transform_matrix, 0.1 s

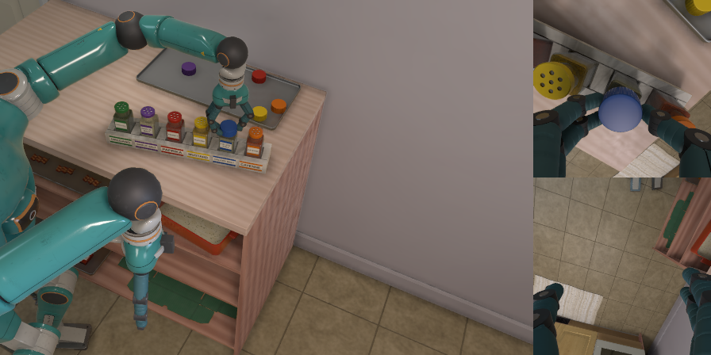R 509 -252 1150, 0 0 -100, 0 100 0, 126, tips 0 -75 146, 12 74 147, -12 74 147. L 593 296 995, 0 0 -100, 97 25 0, 36, tips 0 27 145, 12 -27 146, -12 -26 146. Base. Camera 666 -685 1947, 3 65 -76, 100 5 8
right matrix: -1.000 0.001 0.000 0.509 0.001 1.000 0.001 -0.252 0.000 0.001 -1.000 1.150; gripper: 0.126; thumb: 0.000 -0.075 0.146; index: 0.012 0.074 0.147; middle: -0.012 0.074 0.147
left matrix: -0.249 0.969 -0.003 0.593 0.969 0.249 0.003 0.296 0.004 -0.002 -1.000 0.995; gripper: 0.036; thumb: 0.000 0.027 0.145; index: 0.012 -0.027 0.146; middle: -0.012 -0.026 0.146
base: 0.000 0.000 0.000

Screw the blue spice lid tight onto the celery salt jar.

right matrix: -1.000 0.001 0.000 0.510 0.001 1.000 0.001 -0.252 0.000 0.001 -1.000 1.150
left matrix: 0.011 1.000 -0.002 0.593 1.000 -0.011 0.004 0.296 0.004 -0.002 -1.000 0.995; gripper: 0.021; thumb: 0.000 0.011 0.140; index: 0.012 -0.015 0.143; middle: -0.012 -0.014 0.143
